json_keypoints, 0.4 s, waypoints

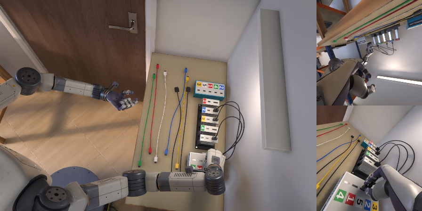R 531 -608 901, 9 -2 -100, 97 23 8, 3, tips 12 37 124, 23 53 126, 5 56 125, -10 43 56, -22 42 51. L 592 -169 989, 28 -57 77, 32 81 49, 11, tips 15 -29 124, 15 -65 125, 6 -44 74, -10 -40 66, -21 -39 59. Base. Camera 207 -480 2000, 37 17 -91, 50 -86 4
{"right": {"points": [519.8, -605.8, 1020.8, 519.5, -611.1, 900.3, 541.7, -605.8, 902.2], "thumb": [11.7, 37.0, 124.0], "index": [23.2, 53.3, 126.4], "middle": [5.3, 56.5, 125.0], "ring": [-10.1, 43.3, 55.8], "little": [-22.0, 41.9, 50.6]}, "left": {"points": [558.2, -100.8, 896.6, 596.5, -156.8, 996.7, 586.7, -181.8, 981.8], "thumb": [15.3, -28.6, 124.3], "index": [15.3, -64.9, 125.1], "middle": [5.8, -43.7, 74.5], "ring": [-9.9, -40.3, 65.7], "little": [-21.1, -39.4, 59.2]}, "base": [0.0, 0.0, 0.000]}

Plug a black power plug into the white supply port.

{"right": {"points": [515.8, -604.0, 1017.8, 520.2, -609.5, 897.6, 539.6, -604.9, 899.7], "thumb": [18.3, 63.9, 112.1], "index": [19.8, 37.3, 119.7], "middle": [5.0, 43.7, 118.8], "ring": [-9.8, 43.6, 55.4], "little": [-21.6, 41.9, 50.6]}, "left": {"points": [558.3, -100.6, 896.5, 596.5, -156.7, 996.6, 586.9, -181.5, 981.7], "thumb": [15.5, -28.7, 124.2], "index": [14.9, -64.9, 125.0], "middle": [5.7, -43.7, 74.6], "ring": [-10.0, -40.0, 65.1], "little": [-21.6, -39.5, 58.5]}, "base": [0.0, 0.1, 0.000]}
